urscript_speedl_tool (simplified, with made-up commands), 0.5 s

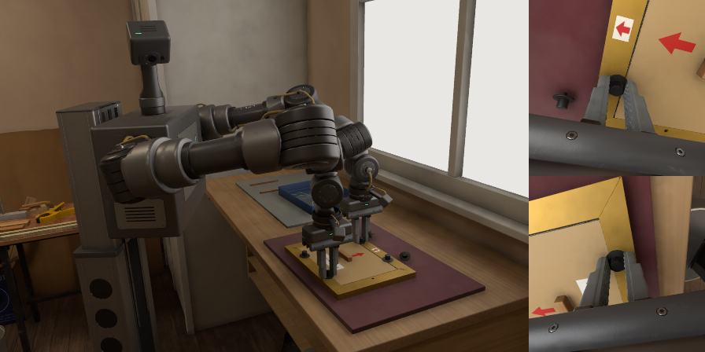R 125 514 917, 0 100 0, -92 0 -39, 18. L 242 514 1095, 0 100 0, -92 0 -38, 18. Base. Camera 556, -2 28 96, 100 5 0

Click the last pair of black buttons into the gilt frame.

right: speedl(in_tool([0.009, -0.094, -0.061, 0.12, -0.22, 0.23]), a=5)
right: rq_move(213)
left: speedl(in_tool([-0.040, -0.036, -0.061, -0.01, 0.33, 0.00]), a=5)
left: rq_move(213)
set_base([0.000, 0.000, 0.000])
